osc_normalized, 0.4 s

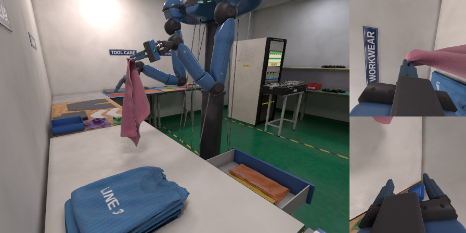R 461 -273 1080, 64 3 -76, 76 4 64, 80. L 504 19 1295, 87 -36 -34, -31 13 -94, 4. Base. Camera 898 840 1278, -59 -75 -29, -78 62 -1

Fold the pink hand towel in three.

[0.000, 0.000, 0.000, 0.000, 0.000, 0.000, -0.70, 0.000, 0.000, 0.000, 0.000, 0.000, 0.000, 1.00, 0.000, 0.000, 0.000]
